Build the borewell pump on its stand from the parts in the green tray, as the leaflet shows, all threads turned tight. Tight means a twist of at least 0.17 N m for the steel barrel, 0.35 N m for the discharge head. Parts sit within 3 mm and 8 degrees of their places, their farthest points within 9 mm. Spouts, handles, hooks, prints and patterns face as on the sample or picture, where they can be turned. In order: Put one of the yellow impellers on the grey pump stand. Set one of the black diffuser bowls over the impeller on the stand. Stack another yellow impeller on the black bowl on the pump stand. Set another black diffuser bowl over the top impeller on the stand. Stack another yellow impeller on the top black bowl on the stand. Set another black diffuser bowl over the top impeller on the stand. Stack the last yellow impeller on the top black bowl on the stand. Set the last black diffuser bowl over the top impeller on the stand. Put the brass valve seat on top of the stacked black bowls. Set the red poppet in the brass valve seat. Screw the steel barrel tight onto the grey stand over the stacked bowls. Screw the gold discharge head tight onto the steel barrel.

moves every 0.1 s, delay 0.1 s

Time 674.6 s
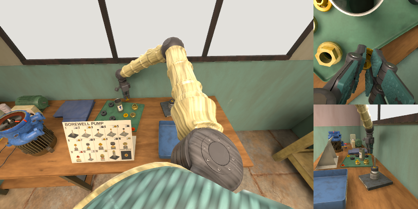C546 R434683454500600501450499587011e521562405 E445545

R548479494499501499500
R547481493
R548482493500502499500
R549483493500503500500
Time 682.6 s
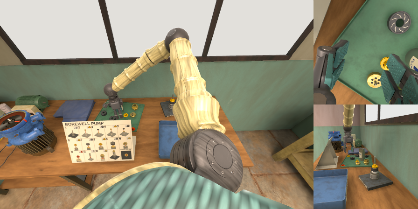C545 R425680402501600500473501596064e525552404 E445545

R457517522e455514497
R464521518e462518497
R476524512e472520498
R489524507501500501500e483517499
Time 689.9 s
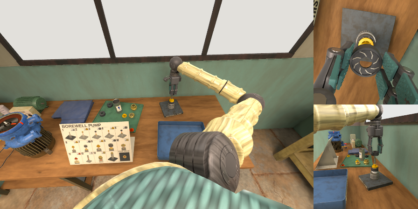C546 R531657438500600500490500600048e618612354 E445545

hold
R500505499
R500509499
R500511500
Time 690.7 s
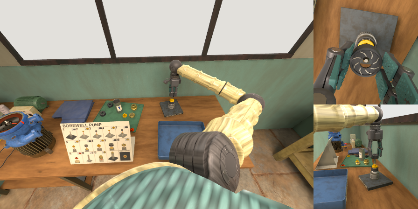C546 R532663439500600500490500600048e619613355 E445545

R499528500e498505500
R500522499
R500515499
R500511498
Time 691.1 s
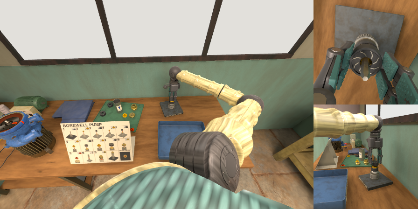C546 R532675440500600500490500600048e619615355 E445545

R499507499
R499504499
hold
hold
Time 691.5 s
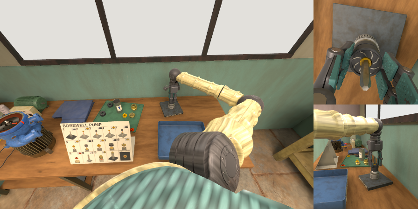C546 R532678440500600500490500600048e619615355 E445545

R500500499
hold
hold
hold
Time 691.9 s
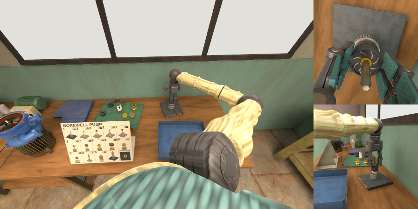C546 R533678440500600500490500600048e619615355 E445545

R499500500500500500513
hold
hold
hold
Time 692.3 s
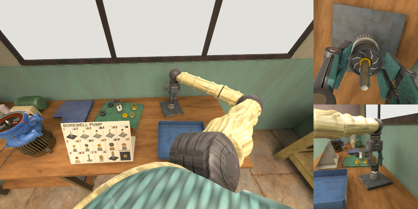C546 R533678440500600500490500600061e619615356 E445545

R500496498
R499486497
R499473497
R498460499
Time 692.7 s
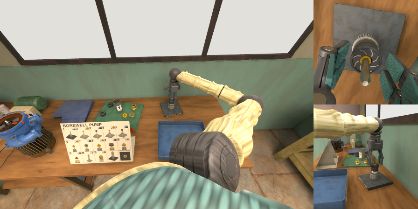C546 R533675440500600500490500600061e619615355 E445545

R494454498
R483458494
R469470490
R457489487e483485523
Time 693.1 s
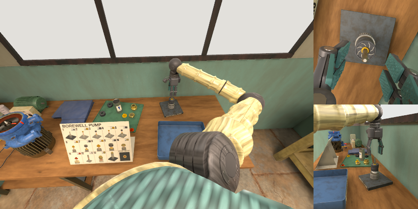C546 R529657438499600500490500600061e617611356 E445545

R450504485499500499470e481482525
R448509485
R448509485
R449509485
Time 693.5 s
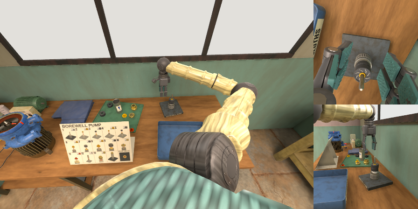C546 R508656432501600500490500600043e609602367 E445545

R450509485
R450510486
R451510487
R452509487
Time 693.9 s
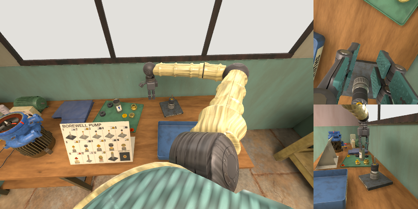C546 R486660426501600500490500599031e594581381 E445545

R452509487
R451510488
R451510488
R450510488e445482514
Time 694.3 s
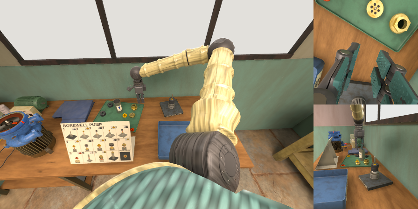C546 R465664421501600500490500599031e571558394 E445545

R450511489
R451512489
R451511490
R451512491500501501500
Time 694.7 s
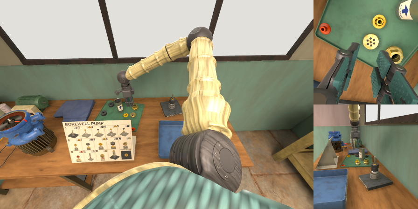C545 R445668418501600500490500599031e548550403 E445545

R450511489
R448509486
R448508485
R448509485
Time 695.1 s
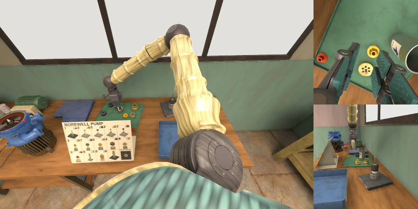C546 R423673411501600500490501600031e521548402 E445545

R449511486
R451514488
R449514488
R449515486
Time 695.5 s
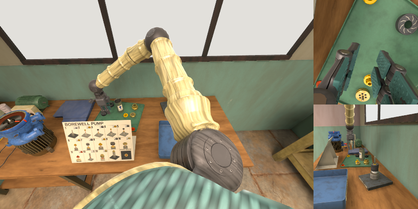C546 R400678405501600499490501600031e498551400 E445545

R452516487
R461521489
R471525493
R484525496
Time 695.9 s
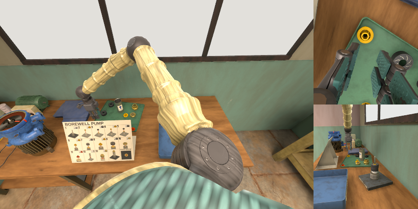C545 R380685400501600499490501600031e478559395 E445545

R494521499
R499511500
hold
R500499500
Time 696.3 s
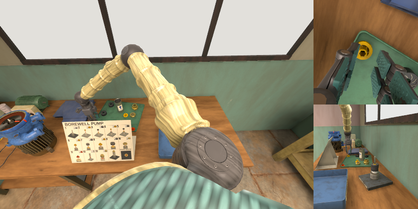C546 R376694399501600499491501600031e472566392 E445545

hold
hold
hold
R501499500
hold
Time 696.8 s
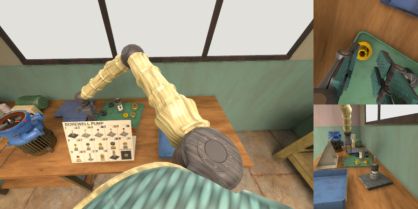C546 R376694399500600500490500600031e472565392 E445545

R501499500
hold
hold
R500501499500500500497
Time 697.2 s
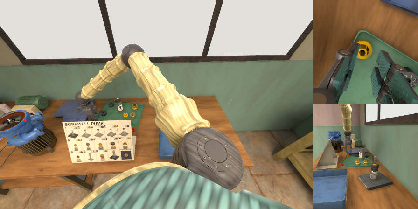C546 R376694399500600500490500600031e473565393 E445545

R499511496
R498520493
R499520494
R500514498
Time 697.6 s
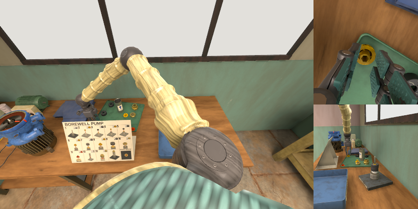C546 R376700397501600499490501600028e471568392 E445545

R500506500501500501500
hold
hold
R500500500500500500481
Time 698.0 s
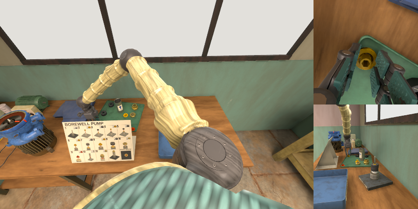C546 R375703397500600500490500600028e470570392 E445545

hold
hold
hold
hold
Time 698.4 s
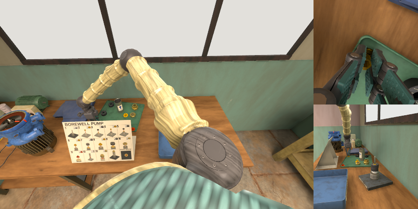C546 R376703397500600500490500600011e470570392 E445545

hold
R500488499
R501474500
R505461501
R511455502
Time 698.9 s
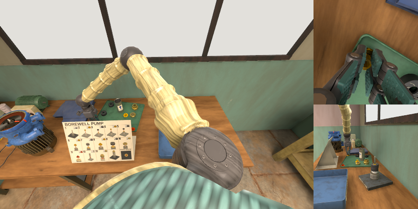C546 R376697397500600500490500600011e472567392 E445545

R525460506
R539471510
R547478513
R549480514
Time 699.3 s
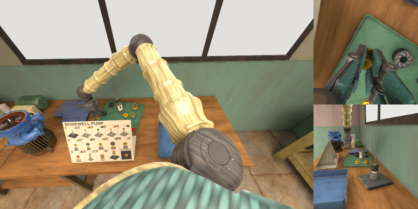C545 R386681400499600501490499600011e486554397 E445545

R550483513
R551485513499501499500
R551487513
R551488514
